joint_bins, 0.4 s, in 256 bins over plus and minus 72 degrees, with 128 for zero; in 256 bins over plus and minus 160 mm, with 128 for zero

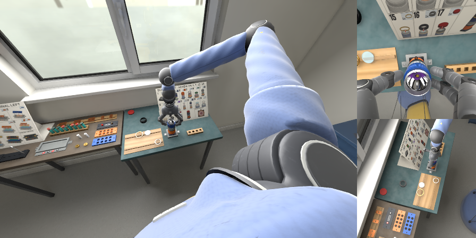R joints 107 54 -124 121 -68 -2 -87, 621 -332 115, 0 0 -100, -48 -88 0, 60, tips 0 -42 168, 15 41 169, -15 40 169. Torso joints 667. Head -35 46. Camera 122 -53 763, 57 -39 -72, -57 -82 0

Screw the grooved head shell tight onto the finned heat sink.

129 127 126 128 130 128 104 84 128 132 122 128 124 122 128 125 122 127 128 128
